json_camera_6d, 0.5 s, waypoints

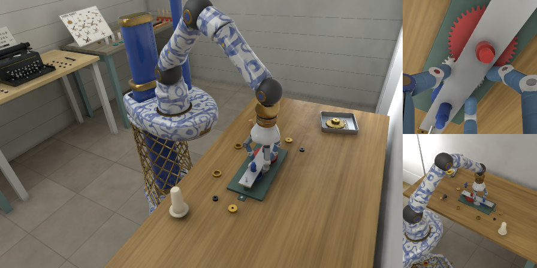R 204 86 928, 6 81 59, 86 26 -44, 50, tips 0 -36 147, 27 17 146, -27 17 145. Base. Camera 1504, -8 -82 -57
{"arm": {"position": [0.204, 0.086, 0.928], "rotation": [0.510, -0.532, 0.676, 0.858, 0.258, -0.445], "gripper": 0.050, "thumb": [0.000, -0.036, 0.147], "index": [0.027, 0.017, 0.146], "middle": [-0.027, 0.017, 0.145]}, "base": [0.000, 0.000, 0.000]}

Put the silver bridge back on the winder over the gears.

{"arm": {"position": [0.204, 0.087, 0.929], "rotation": [0.510, -0.533, 0.675, 0.858, 0.257, -0.445], "gripper": 0.063, "thumb": [0.000, -0.039, 0.147], "index": [0.034, 0.020, 0.147], "middle": [-0.034, 0.019, 0.147]}, "base": [0.000, 0.000, 0.000]}
